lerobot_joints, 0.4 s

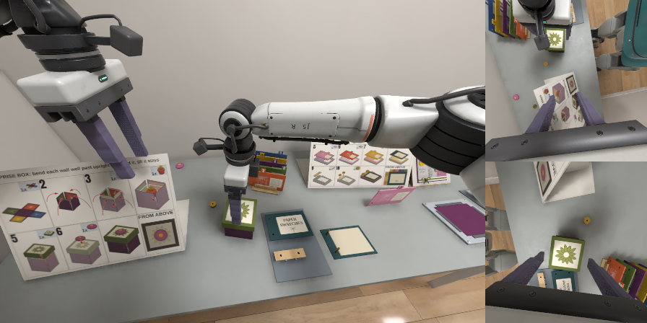R joints 101 2 -100 83 -78 82 -10, 431 54 916, 0 0 -100, 100 -2 0, 110. L joints 116 57 -82 111 -65 111 -20, 369 260 1101, 0 0 -100, -98 -18 0, 54. Torso joints 336. Base. Camera 154 11 1313, 75 10 -65, 13 -99 0
{"right_j1.pos": 100.7, "right_j2.pos": 2.5, "right_j3.pos": -100.3, "right_j4.pos": 83.4, "right_j5.pos": -78.1, "right_j6.pos": 81.5, "right_j7.pos": -9.8, "right_grip.pos": 86, "left_j1.pos": 115.6, "left_j2.pos": 57.0, "left_j3.pos": -82.1, "left_j4.pos": 111.3, "left_j5.pos": -64.9, "left_j6.pos": 111.4, "left_j7.pos": -19.5, "left_grip.pos": 43, "t1.pos": 335.5, "forward.pos": 0.0, "left.pos": 0.0, "turn_left.pos": 0.0}

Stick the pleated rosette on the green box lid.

{"right_j1.pos": 100.7, "right_j2.pos": 2.6, "right_j3.pos": -100.3, "right_j4.pos": 83.4, "right_j5.pos": -78.1, "right_j6.pos": 81.6, "right_j7.pos": -9.8, "right_grip.pos": 86, "left_j1.pos": 115.6, "left_j2.pos": 56.9, "left_j3.pos": -82.1, "left_j4.pos": 111.2, "left_j5.pos": -64.9, "left_j6.pos": 111.4, "left_j7.pos": -19.5, "left_grip.pos": 43, "t1.pos": 335.6, "forward.pos": 0.0, "left.pos": 0.0, "turn_left.pos": -0.5}
